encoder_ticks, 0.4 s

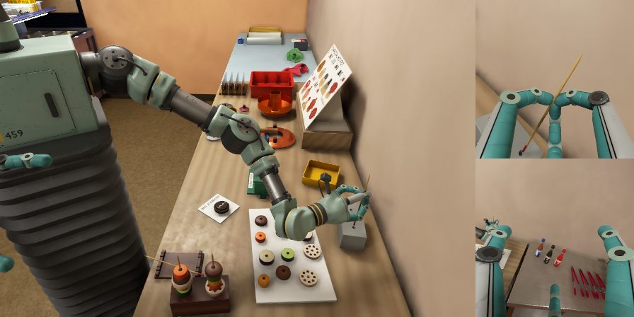R joints 47 20 -23 136 70 -83 140, 500 -5 506, 63 77 -7, 76 -63 -14, 142, tips 0 -82 147, 71 41 147, -71 41 147. L joints 48 50 -80 51 19 -105 -54, 496 740 190, 12 99 7, 51 -12 85, 1, tips 0 8 131, 9 -5 132, -6 -3 132. Torso joints 479. Base. Camera 886 129 764, -73 38 -57, 47 88 -2
2578,2274,1786,3594,2846,1101,3645,142,0,-82,147,71,41,147,-71,41,147,2592,2617,1142,2628,2266,851,1439,1,0,8,131,9,-5,132,-6,-3,132,479,0,0,2048

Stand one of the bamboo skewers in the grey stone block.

2578,2274,1786,3594,2846,1101,3645,142,0,-82,147,71,41,147,-71,41,147,2583,2573,1124,2540,2240,895,1453,0,0,4,130,-1,1,125,2,-1,126,479,0,0,2048
